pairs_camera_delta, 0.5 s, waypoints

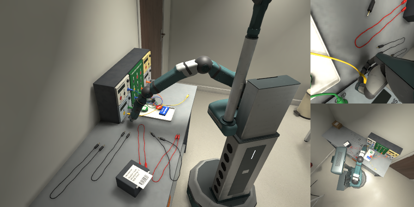R -168 78 1291, -52 17 84, -23 92 -33, 1, tips 18 34 107, 19 55 110, 7 45 63. Base. Camera 857, 0 -81 -58

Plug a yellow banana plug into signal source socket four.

position x=+40 y=+6 z=-8 rotation rx=+0.2 ry=+0.2 rz=-0.1 grip=-1 thumb thumb_x=+0 thumb_y=+4 thumb_z=-2 index index_x=+1 index_y=-8 index_z=-4 middle middle_x=+0 middle_y=-1 middle_z=+0 | base forward=+0 left=+0 turn_left=+0.0
